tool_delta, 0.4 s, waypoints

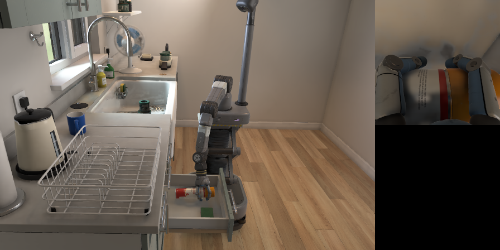R 119 997 1276, 12 89 -44, 68 -40 -61, 39, tips 0 -30 121, 24 0 120, 0 23 120, -21 0 120. Camera 1035, 1 40 92, 100 -3 0

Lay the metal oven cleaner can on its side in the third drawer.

R501497505501500500485t500508498i484505495m507485495r507505498
